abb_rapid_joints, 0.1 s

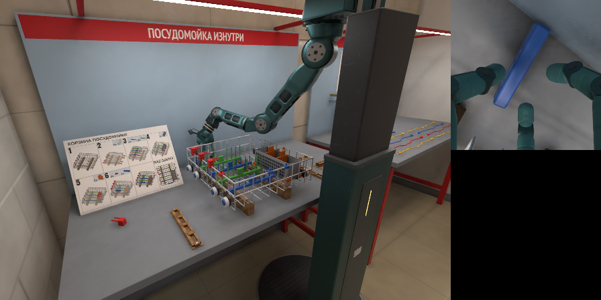R joints -24 31 70 35 -77 102, 554 268 68, 24 3 -97, 11 -99 -1, 48, tips 0 -32 153, 28 16 152, -28 16 152. Torso joints 738. Base. Camera -480 731 505, 81 -47 -34, -51 -86 -4
MoveAbsJ [-24.1,30.6,70.2,35.0,-76.8,102.2], vmax, fine, tool0;
g_MoveTo 47.9;
Set_thumb [0.0,-32.1,152.7];
Set_index [28.2,16.3,152.4];
Set_middle [-27.7,16.0,152.2];
Set_torso [738.0];
Set_base [0.0,0.0,0.0];

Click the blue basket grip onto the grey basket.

MoveAbsJ [-24.4,30.6,68.3,34.5,-75.0,101.8], vmax, fine, tool0;
Set_thumb [0.0,-32.2,152.7];
Set_index [28.3,16.2,152.3];
Set_middle [-27.0,15.4,152.3];
Set_base [-0.1,0.0,0.0];
